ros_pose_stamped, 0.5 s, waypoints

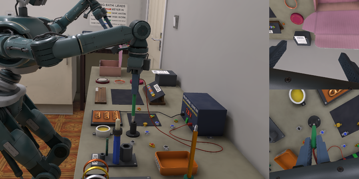R 550 -392 173, -1 0 -100, 21 98 -1, 11. L 391 444 318, 59 -10 -80, 21 98 3, 110. Base. Camera 509 -1278 454, 4 95 -30, 100 -2 6
right_pose: {position: {x: 0.5497, y: -0.3924, z: 0.1730}, orientation: {x: -0.105, y: -0.995, z: 0.002, w: 0.002}}
right_gripper: {position: 0.0107}
left_pose: {position: {x: 0.3911, y: 0.4442, z: 0.3175}, orientation: {x: 0.103, y: 0.944, z: -0.018, w: 0.313}}
left_gripper: {position: 0.1100}
base: {forward: 0.0000, left: 0.0000, turn_left: 0.000}

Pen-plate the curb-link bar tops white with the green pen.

right_pose: {position: {x: 0.4599, y: -0.4027, z: 0.1713}, orientation: {x: -0.105, y: -0.995, z: 0.005, w: 0.002}}
right_gripper: {position: 0.0000}
left_pose: {position: {x: 0.3909, y: 0.4441, z: 0.3177}, orientation: {x: 0.103, y: 0.944, z: -0.018, w: 0.314}}
base: {forward: 0.0001, left: 0.0000, turn_left: 0.000}
